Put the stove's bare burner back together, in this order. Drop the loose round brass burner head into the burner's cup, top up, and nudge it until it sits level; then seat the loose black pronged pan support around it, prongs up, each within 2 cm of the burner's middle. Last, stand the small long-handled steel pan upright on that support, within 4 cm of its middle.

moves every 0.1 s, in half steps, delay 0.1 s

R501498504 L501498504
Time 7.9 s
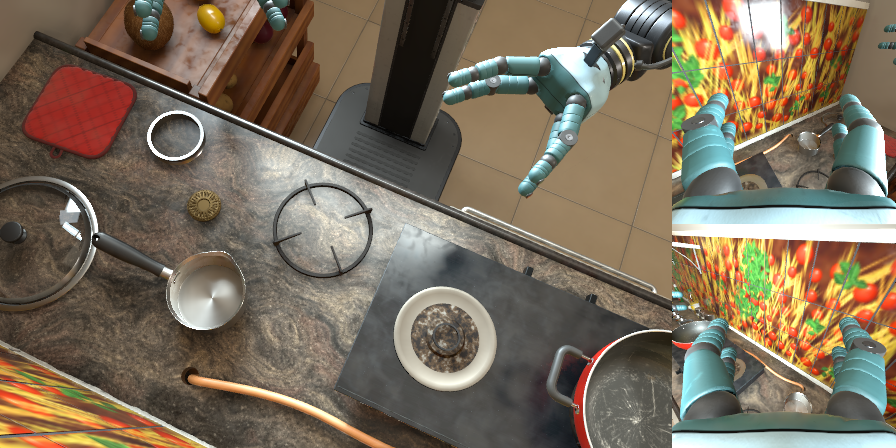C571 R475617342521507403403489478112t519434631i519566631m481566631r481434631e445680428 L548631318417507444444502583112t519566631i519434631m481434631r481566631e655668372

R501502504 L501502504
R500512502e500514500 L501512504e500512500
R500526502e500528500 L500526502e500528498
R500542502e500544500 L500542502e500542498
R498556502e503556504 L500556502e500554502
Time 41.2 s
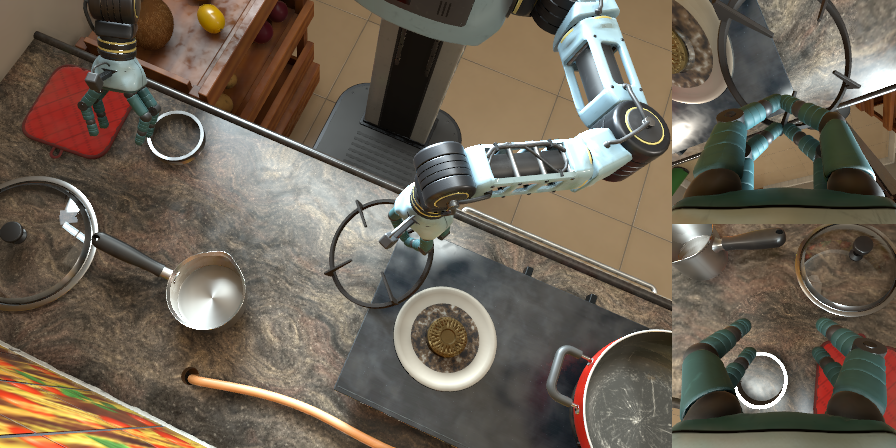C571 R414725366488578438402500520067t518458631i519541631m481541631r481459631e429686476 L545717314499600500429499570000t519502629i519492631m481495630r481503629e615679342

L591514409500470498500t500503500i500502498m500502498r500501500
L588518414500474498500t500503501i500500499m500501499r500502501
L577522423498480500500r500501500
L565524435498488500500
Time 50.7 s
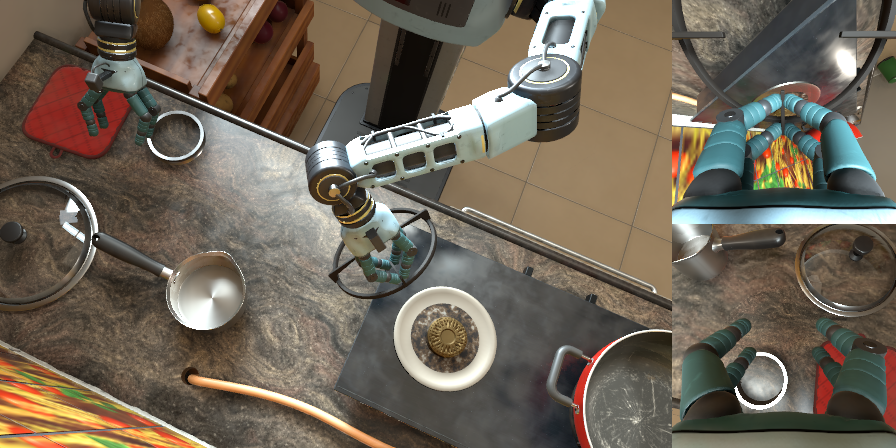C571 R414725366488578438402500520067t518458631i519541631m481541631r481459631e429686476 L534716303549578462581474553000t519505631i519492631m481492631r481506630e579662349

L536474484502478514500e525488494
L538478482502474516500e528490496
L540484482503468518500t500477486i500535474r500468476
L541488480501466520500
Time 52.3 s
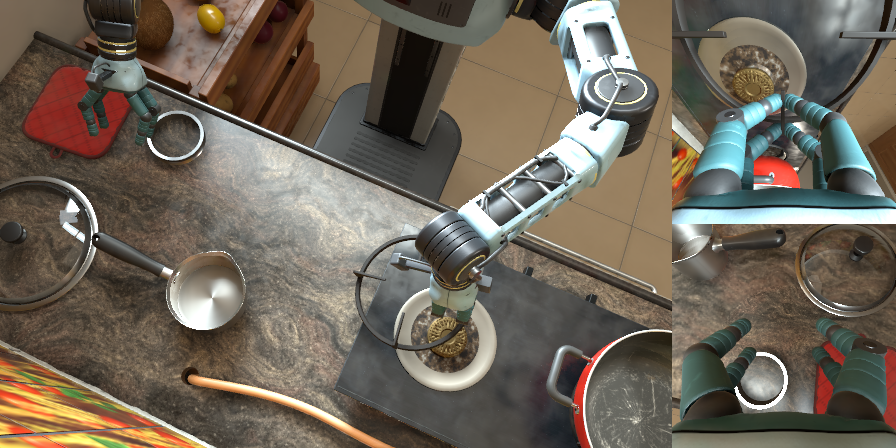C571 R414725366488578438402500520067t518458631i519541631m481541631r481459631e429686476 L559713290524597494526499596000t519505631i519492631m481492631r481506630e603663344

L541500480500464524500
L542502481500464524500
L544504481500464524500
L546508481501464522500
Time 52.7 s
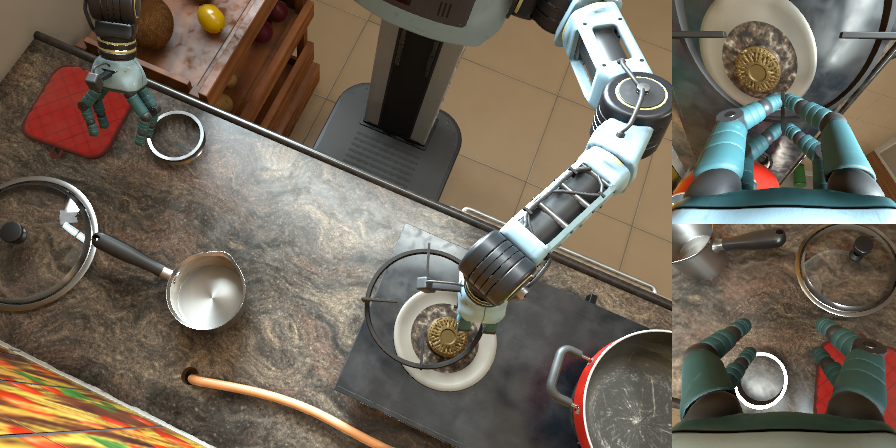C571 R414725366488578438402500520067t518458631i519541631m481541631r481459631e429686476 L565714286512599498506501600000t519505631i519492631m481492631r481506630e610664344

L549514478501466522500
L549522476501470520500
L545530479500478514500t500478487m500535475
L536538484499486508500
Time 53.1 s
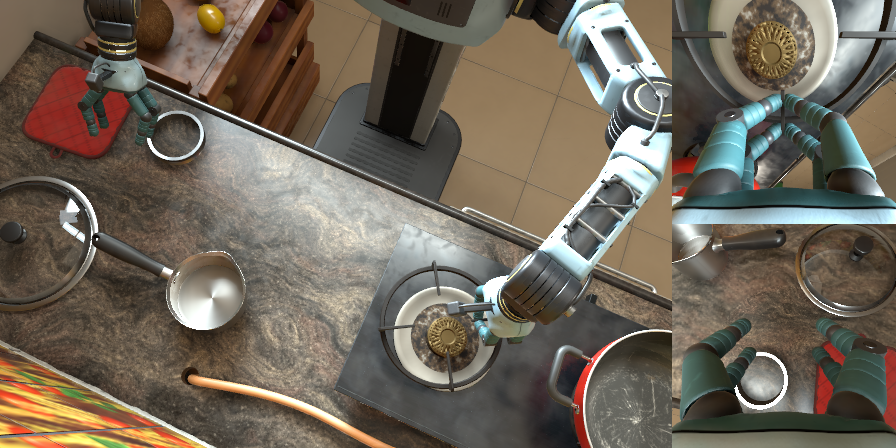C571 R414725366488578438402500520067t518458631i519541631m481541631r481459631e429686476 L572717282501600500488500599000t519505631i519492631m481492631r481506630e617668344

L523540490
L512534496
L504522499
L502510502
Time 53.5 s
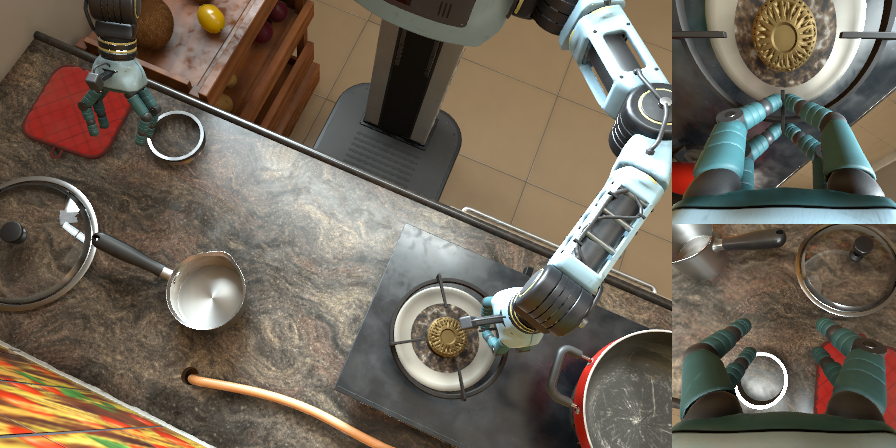C571 R414725366488578438402500520067t518458631i519541631m481541631r481459631e429686476 L575724281500600500485500599000t519505631i519492631m481492631r481506630e618670344

hold
L503500504
hold
hold
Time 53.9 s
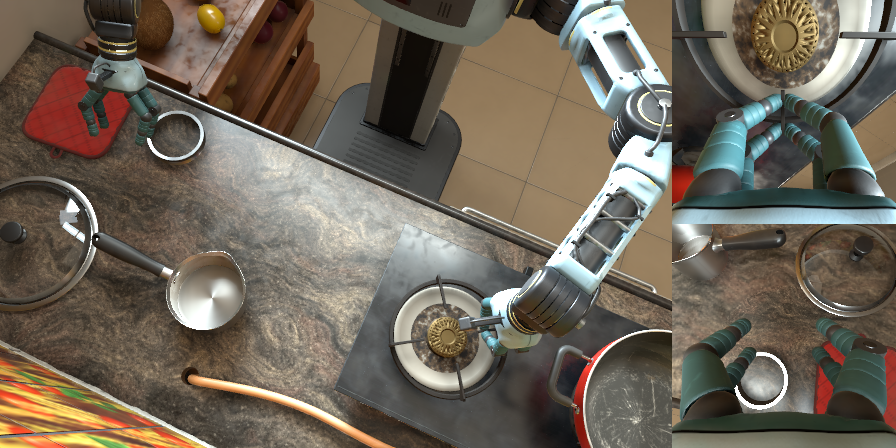C571 R414725366488578438402500520067t518458631i519541631m481541631r481459631e429686476 L575725281500600500485500599000t519505631i519492631m481492631r481506630e619671344

hold
L501502504
L499510506
L499516506e500500500
L501518506
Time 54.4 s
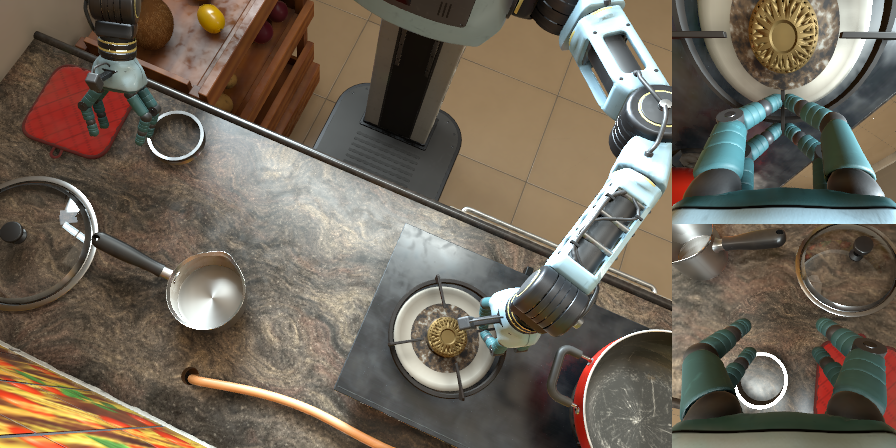C571 R414725366488578438402500520067t518458631i519541631m481541631r481459631e429686476 L575726281500600500485500599000t519505631i519492631m481492631r481506630e619671344

L501514504
L501512504
hold
L503506504t500483491i500528482m500528482r500474483
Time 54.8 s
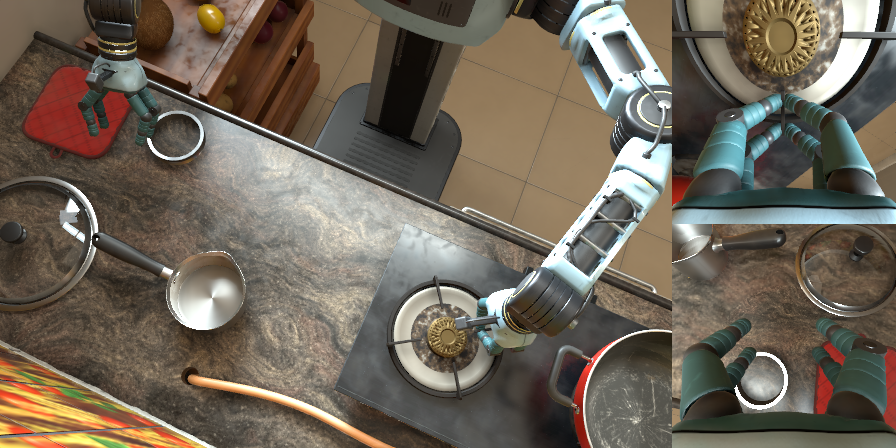C571 R414725366488578439402500520067t518458631i519541631m481541631r481459631e429686476 L575729281500600500485500599000t519505631i519492631m481492631r481506630e619671344

Lt500494497i500510495m500510495r500491495
L502500502t500501500i500499500m500499500r500501500
Lt500503500i500497500m500497500r500503500
Lt500505500i500495500m500495500r500504500
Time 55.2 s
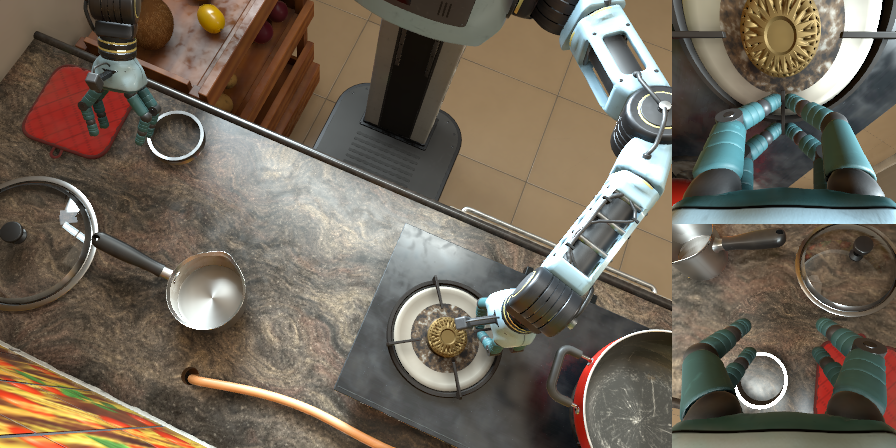C571 R414725366488578438402500520067t518458631i519541631m481541631r481459631e429686476 L575729281500600500485500599002t519508631i519490631m481490631r481508631e620672344

Lt500510500i500491500m500491500r500509500
Lt500508500i500494500m500493500
Lt500505500i500497500m500497500
Lr500502500
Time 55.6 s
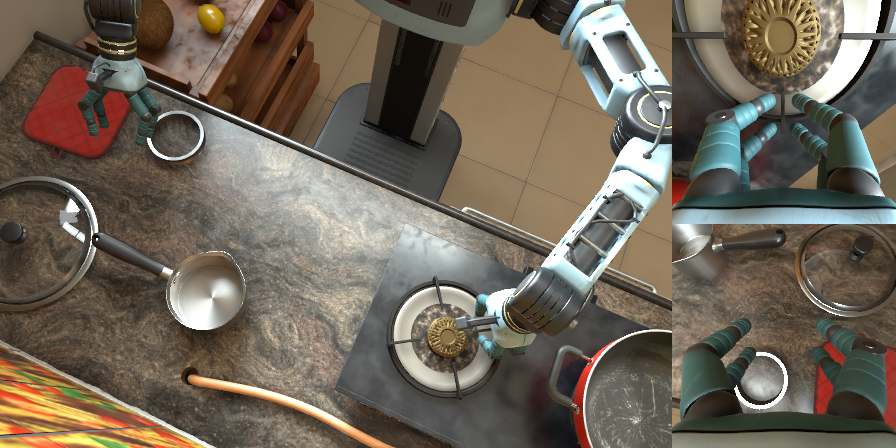C571 R414725366488578438402500520067t518458631i519541631m481541631r481459631e429686476 L575729281500600500485500599017t519517631i519483631m481483631r481516631e620672344

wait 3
R520500483t500513500i500488500m500488500r500512500 L499476506498498502500t500504500i500496500m500496500r500505500
R539502462500498500500 L496454511497494507500
R561504434498492500500t500512500i500488500m500488500r500512500e492562432 L489446518492486515500m500496500r500504500
R576506418496484501500t500511500i500488500m500488500r500512500 L482454527489478524500
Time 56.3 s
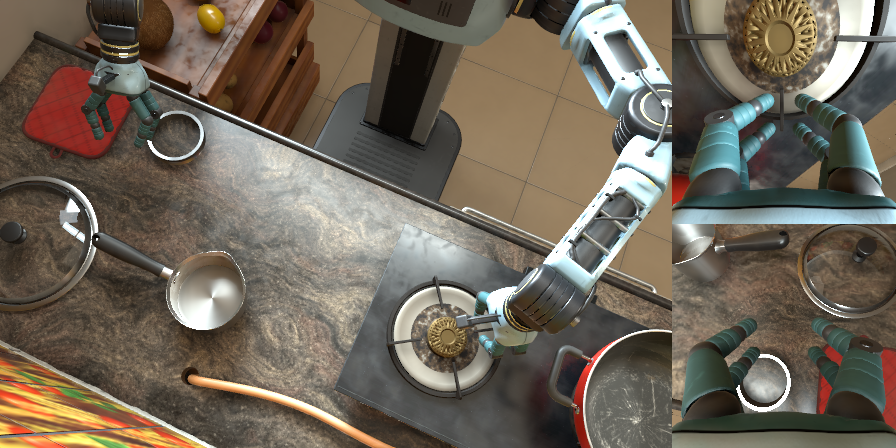C571 R417726362488578439402500519047t518469631i519532631m481532631r481468631e428691471 L574725282498600499483501599024t519520631i519480631m481481631r481520631e622670345

R587506406496478501500t500502500i500496499m500496499r500504499 L479466534486472530500
R592506401496474501500t500507499i500489498m500489498r500511498 L475472536485468533500
R594504399494472501500t500501500i500499500m500498500r500502500 L474476538485468535500
R595506396494470501500t500506499i500492498m500491498r500509498 L472478541485468535500
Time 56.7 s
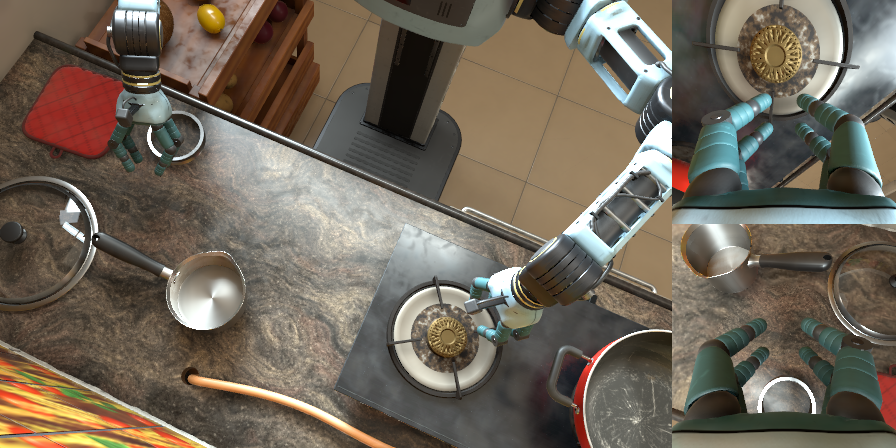C571 R431727347496577436400501507030t518477630i519523630m481523630r481477630e429702455 L570719287483598489468505595025t519521631i519479631m481479631r481521631e633670350

R595506396494470501500t500501501i500499501m500499501r500501501 L472480541485468535500
R595508396494470501500t500504500i500494499m500494499r500506499 L472482541485468537500
R593506397494470501500t500499501i500502501m500502501r500498501 L472482541485468537500
R594508399494470501500i500502501e545512396 L470482541485468535500
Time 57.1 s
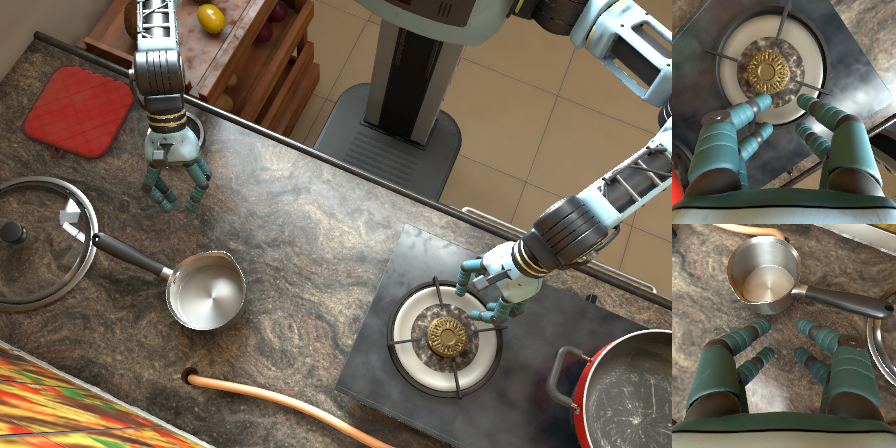C571 R447728330507575435400501490023t518480631i519519630m481518630r481482630e434708437 L565716293468592475450506586025t519521631i519479631m481479631r481521631e643672355

R590508401494474501500t500499500e548504402 L470484541485468533500
R585506408494478501500 L470484541486472530500
R571504422494486501500 L468484541490478526500
R557502439496492499500 L468484541493484519500e512498510
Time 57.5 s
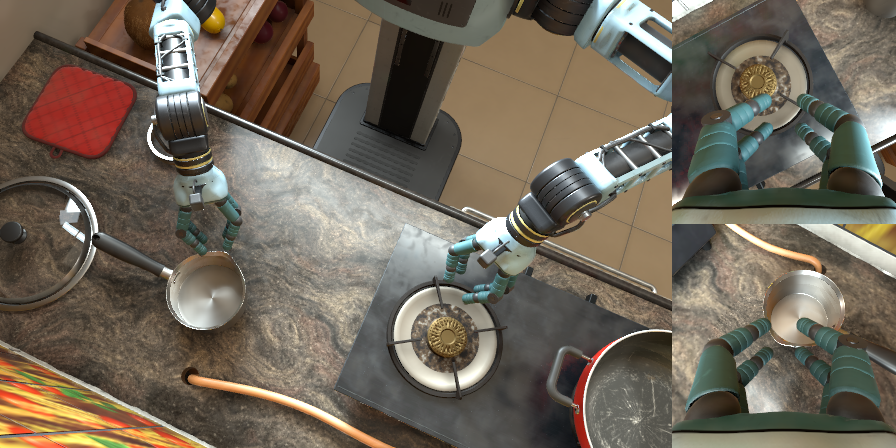C571 R462730313516574435403500476026t518479631i519521631m481521631r481479631e442708421 L560713298458582461435503576025t519521631i519479631m481479631r481521631e649674360

R536502460 L476488530496490513500e503494504
R521502479 L487492518
R507500493498500500500
L499498504
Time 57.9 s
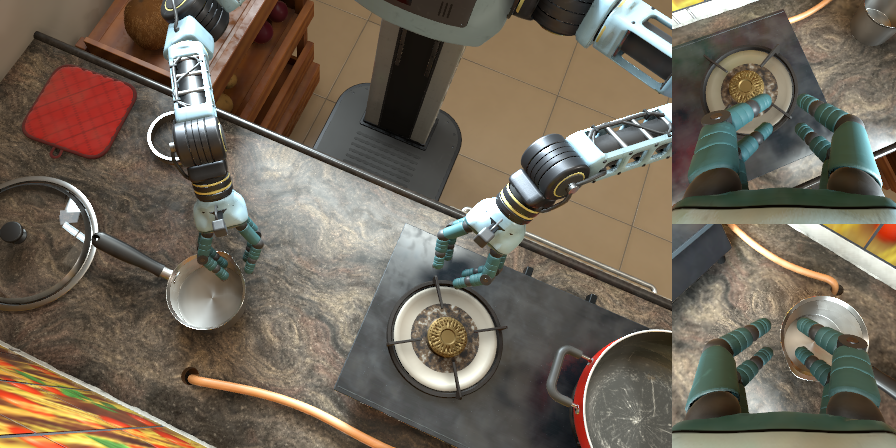C571 R468730306518573434404500473026t518479631i519521631m481521631r481479631e446708416 L556712303455578456430500572025t519521631i519479631m481479631r481521631e650673360

hold
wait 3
R497500505 L498500502
hold
hold
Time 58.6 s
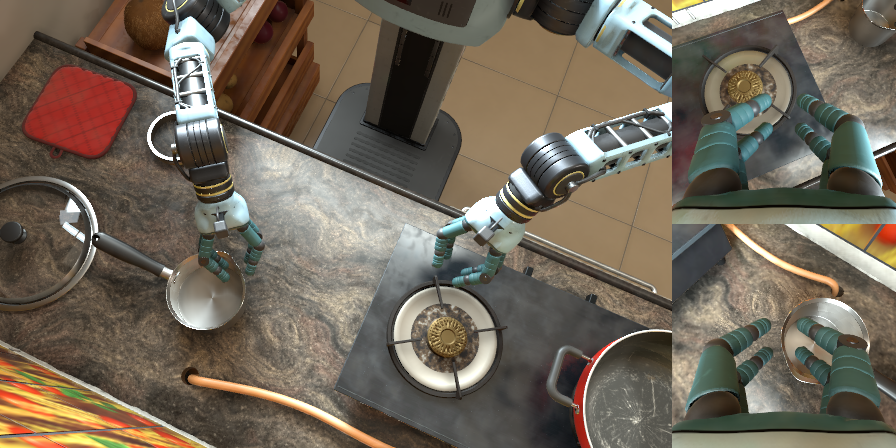C571 R468730306518573434404500473026t518479631i519521631m481521631r481479631e446708416 L556712303455578457430500572025t519521631i519479631m481479631r481521631e650673360

L498498502
hold
hold
R503514493
R506532485
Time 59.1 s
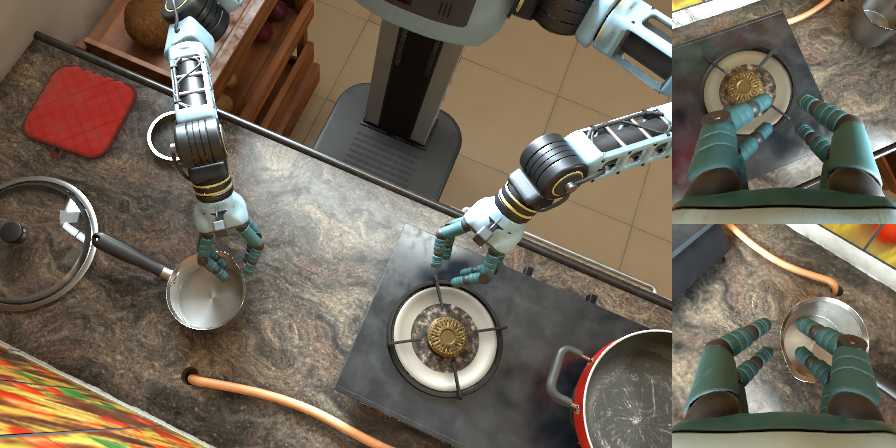C571 R468731306518573434404500473026t518479631i519521631m481521631r481479631e446708416 L556712303455578457430500572025t519521631i519479631m481479631r481521631e649673360

R505554483
R504566487
R501566496500500500500
R502560500
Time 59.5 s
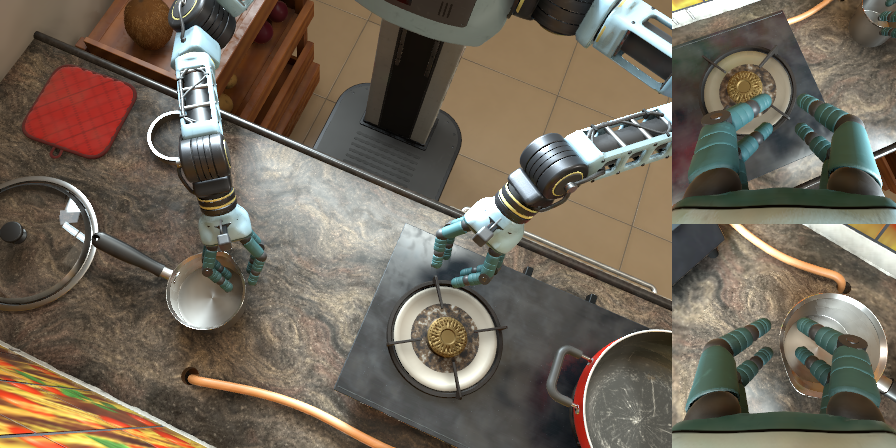C571 R469740303518573434404500473026t518479631i519521631m481521631r481479631e449711415 L556712302455578457430500572025t519521631i519479631m481479631r481521631e649673360

R500548502
R500536502
R501522504
R501510504
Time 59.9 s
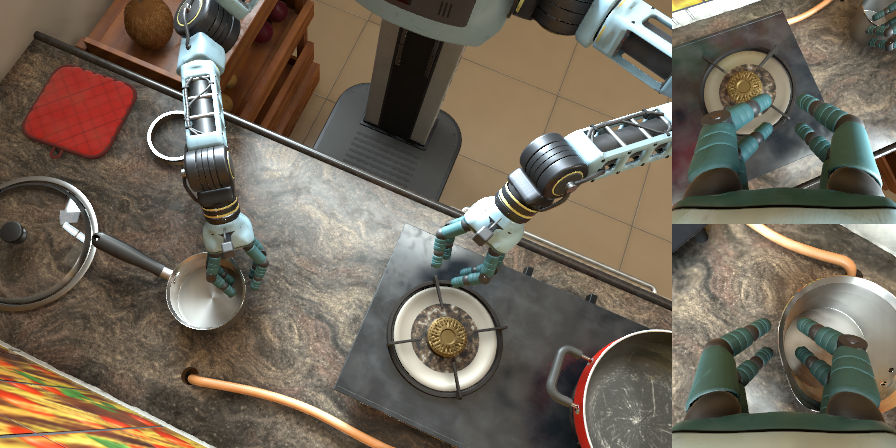C571 R469747303518573434404500473026t518479631i519521631m481521631r481479631e450714415 L556712303455578457430500572025t519521631i519479631m481479631r481521631e649673360

hold
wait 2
Rt500504500i500495500m500496500r500504500
hold
Rt500504500i500495500m500496500r500504500
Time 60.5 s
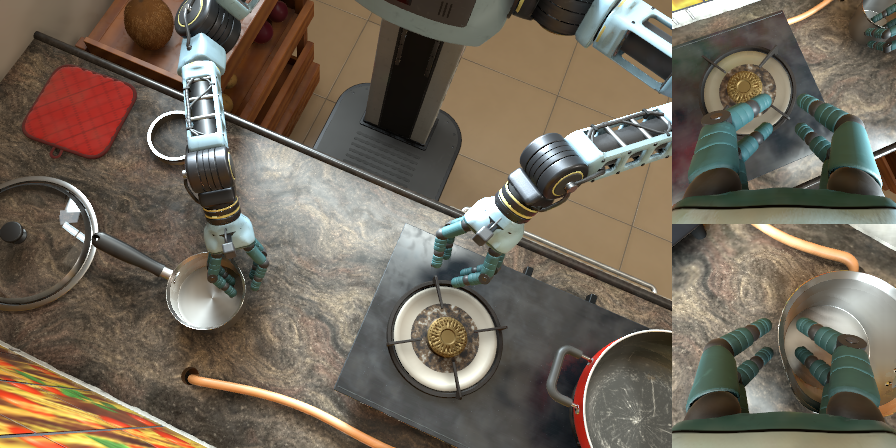C571 R469748303518573434404500473020t518482631i519518631m481519631r481481631e450714416 L556712303455578457430500572025t519521631i519479631m481479631r481521631e649673360

Rt500504500i500495500m500496500r500504500
Rt500504500i500495500m500496500r500504500
Rt500504500i500495500m500496500r500504500
Rt500504500i500495500m500496500r500504500
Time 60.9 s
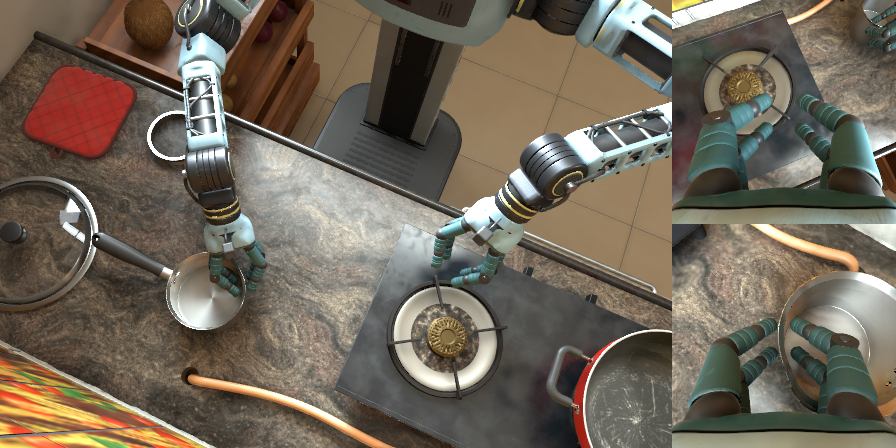C571 R469748303518573434404500473010t518487631i519513631m481514631r481486631e450714416 L556712303455578457430500572025t519521631i519479631m481479631r481521631e649673360

Rt500504500i500495500m500496500r500504500
Rt500504500i500495500m500496500r500504500
Rt500504500i500499500m500496500r500504500
R500498502t500504500i500501499m500496500r500504500
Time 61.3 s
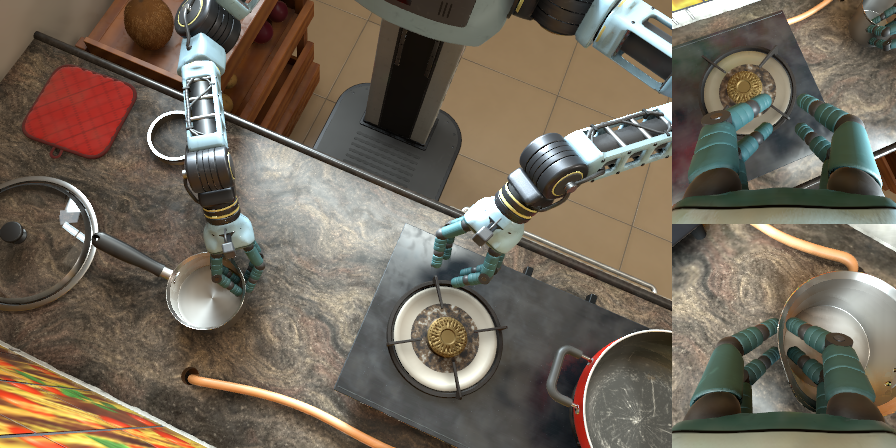C571 R469748303518573434404500473002t518491631i519509632m481511631r481490631e450714416 L556712303455578457430500572025t519521631i519479631m481479631r481521631e649673360

Rt500504500m500501500r500504500
R500496502t500501500i500497499m500498499r500501500
R500492502499504504500t500508495i500483493m500484492r500513493
R500488502497508509500t500516490i500471484m500471483r500525484
R502482502496512513500t500522485i500466476m500465475r500532476
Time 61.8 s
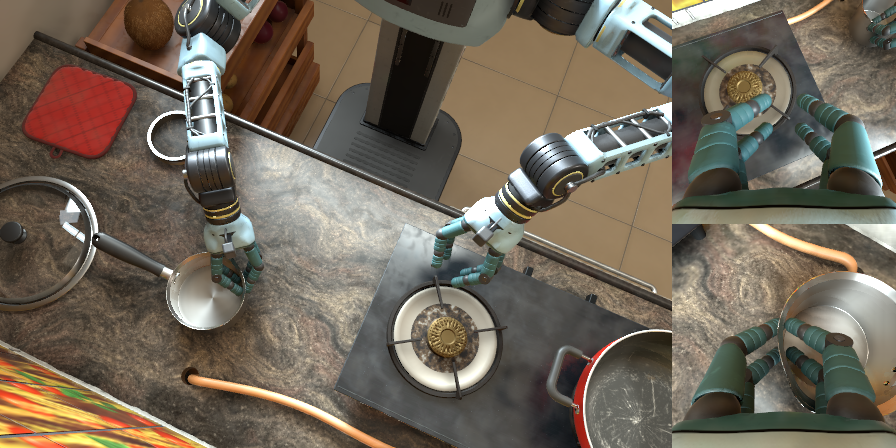C571 R469747303516573434403498475000t518494630i519508630m481508630r481494630e450714416 L556712302455578457430500572025t519521631i519479631m481479631r481521631e649673360

R507480505495516517500t500519489i500469480m500470480r500529481
R515478508493520521500t500520488i500467477m500468477r500531478
R537478515493520521500i500466476
R568478522e511504490
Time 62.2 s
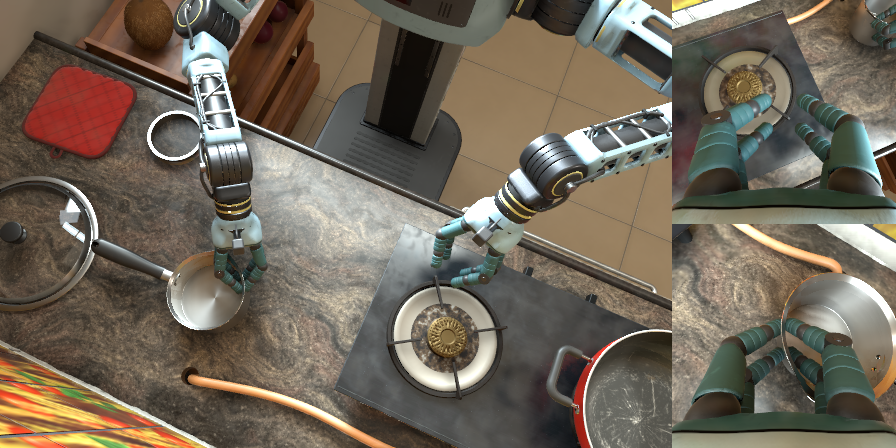C571 R470744304502572431402488485000t518496629i519508631m481508631r481494630e450714416 L556712302455578457430500572025t519521631i519479631m481479631r481521631e649673360

R596478532497510509500m500467476e516506487
R615482537e524510484
R619490538e531514481
R615496539500502502500e535516478
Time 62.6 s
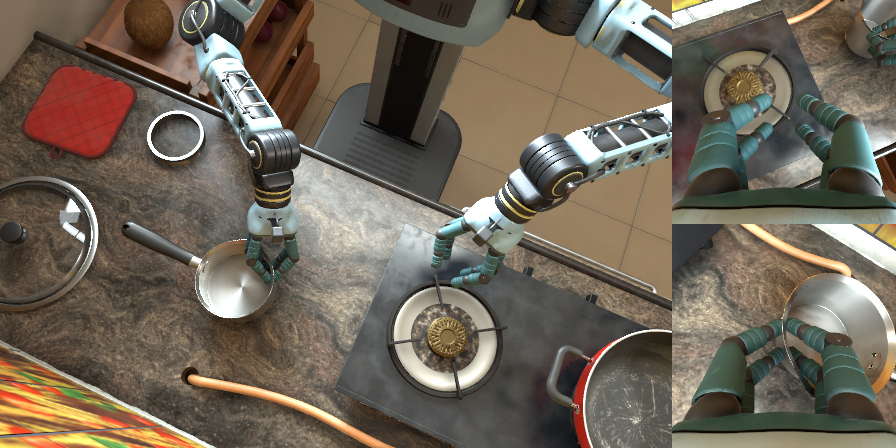C571 R487742309496571430402485489000t518496629i519508631m481508631r481494629e453716414 L556712303455578457430500572025t519521631i519479631m481479631r481521631e649673360

R606498534
R594500532
R575500525
R558500521t500518490i500465475r500530479
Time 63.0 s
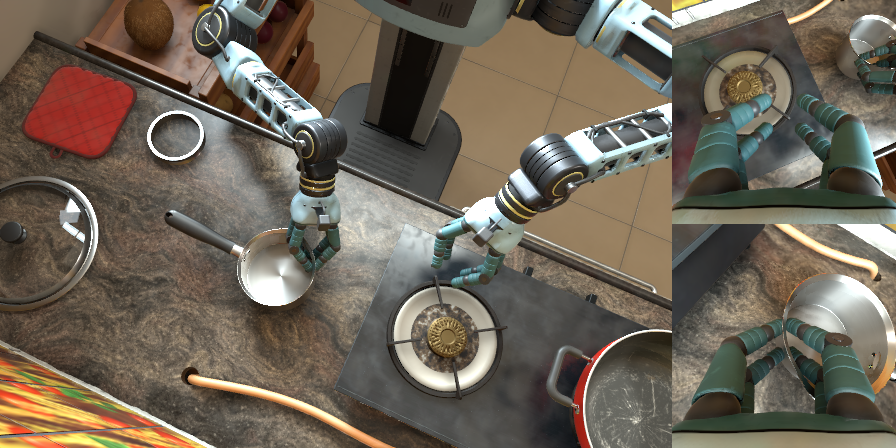C571 R503742314496571430402485490000t518496629i519508631m481508631r481494629e459719411 L556712302455578457430499572025t519521631i519479631m481479631r481521631e649673360

R539500514
R524498511
R513498508499500504500
hold
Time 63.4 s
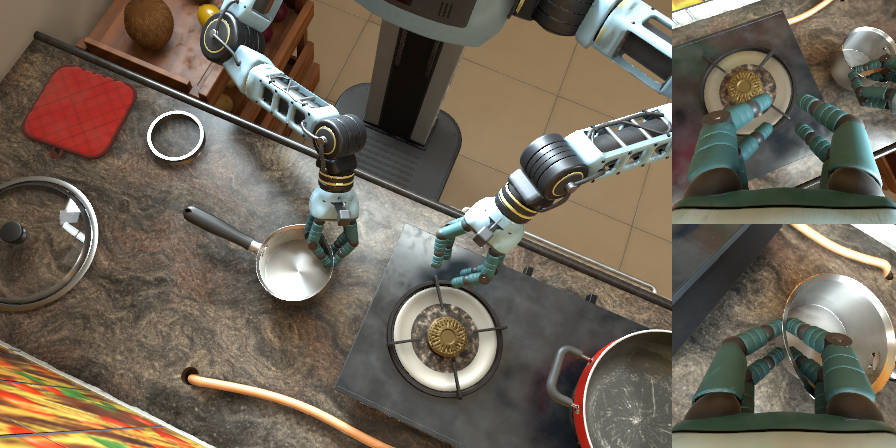C571 R508742315496571430402485490000t518496629i519508631m481508630r481494629e461720410 L556712302455578457430499572025t519521631i519479631m481479631r481521631e649673360

hold
Ri500464474
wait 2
R496504503
R496512503500500502500
R497518505500498500500
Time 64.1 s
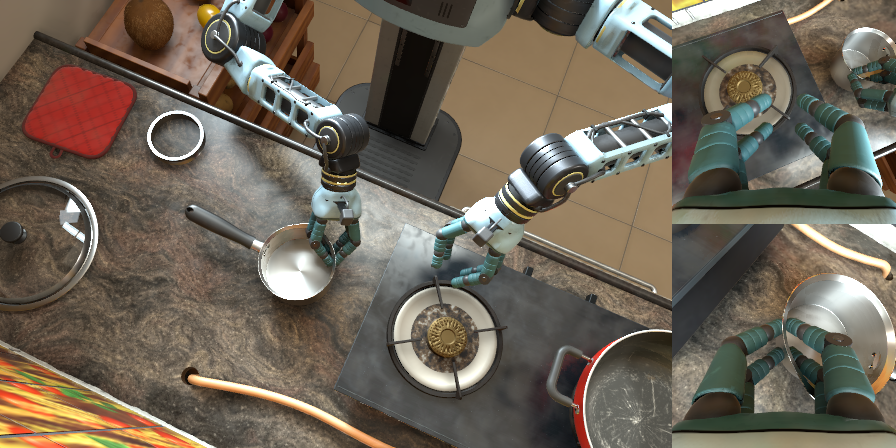C571 R508743315495571430402484490000t518496629i519508631m481508630r481494629e461720410 L556712302455578457430499572025t519521631i519479631m481479631r481521631e649673360

R497518505501494496500
R497516505502488490500
R496510503505482483500
R496508503507478479500
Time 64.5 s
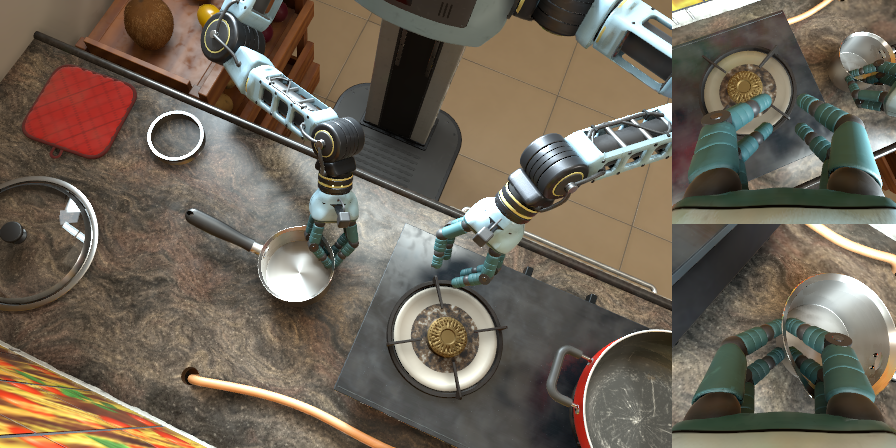C571 R508746315501572431402488486000t518496629i519508631m481508631r481495629e460722412 L556712302455578457430499572025t519521631i519479631m481479631r481521631e649673360

R494506503507478477500t500514493i500472482m500473483r500523486e476494516
R496504503504484483500t500505497i500490495m500490495r500508496
Rt500500499i500502500m500501500r500499500
Rt500498499i500504500m500504500r500497500
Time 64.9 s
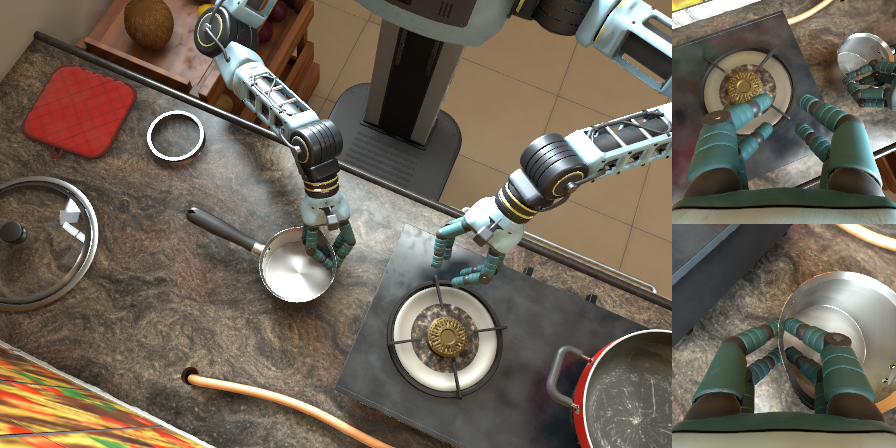C571 R508748315516573434403499475000t518493630i519508631m481508631r481493630e457721415 L556712303455578457430499572025t519521631i519479631m481479631r481521631e649673360

Rt500497500i500506500m500505500r500496500
Rt500488500i500512500m500512500r500488500
Rt500487501i500510500m500509500r500489501
Rt500491501i500506500
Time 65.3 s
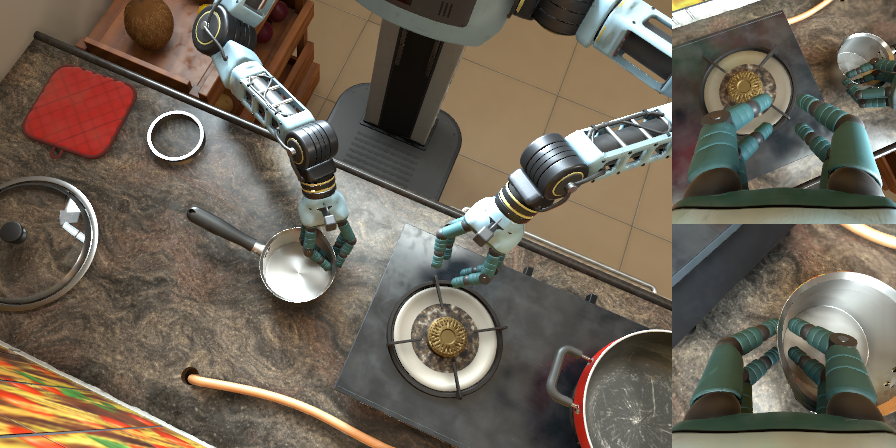C571 R508748315517573434403500474014t518486630i519516631m481516631r481486630e457721415 L556712303455578457430499572025t519521631i519479631m481479631r481521631e649673360

Rm500502500
hold
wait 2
R499476504i500501500r500499500
R497448509
